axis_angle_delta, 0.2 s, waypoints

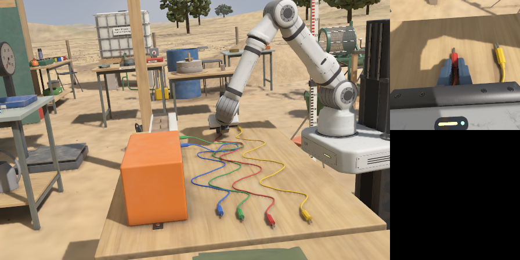R 509 -134 16, -8 -79 -60, -99 10 1, 12. Camera 898 1251 431, -19 -94 -27, -97 22 -8

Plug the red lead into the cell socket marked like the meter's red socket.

position: 0.0 0.1 1.6; rotation: 0.82 0.16 0.55 4.6; gripper: 0.0
